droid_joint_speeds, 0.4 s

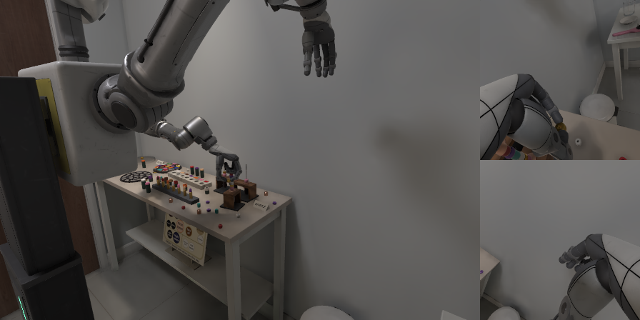R joints 25 125 -5 120 111 -59 34, 500 -455 1337, 0 0 -100, 100 0 0, 104, tips 9 -10 133, 25 112 135, 7 113 135, -11 113 131. L joints 66 24 -83 122 33 -66 75, 450 -159 958, -13 -13 -98, -70 72 0, 4, tips 17 -36 122, 19 -64 123, 7 -48 73, -11 -45 65. Torso joints 783. Base. Camera -230 -766 1298, 75 60 -27, 62 -78 -2

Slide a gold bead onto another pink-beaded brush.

[0.00, 0.00, 0.00, 0.00, 0.00, 0.00, 0.00, 0.00, 0.000, 0.000, 0.000, 0.000, 0.000, 0.000, 0.000, 0.000, 0.000, 0.000, 0.000, 0.000, 0.12, 0.32, 0.22, -0.02, 0.26, 0.00, 0.04, 1.00, 0.000, 0.000, 0.000, 0.000, 0.000, 0.000, 0.000, 0.000, 0.000, 0.000, 0.000, 0.000, -0.001, 0.000, 0.000, 0.000]
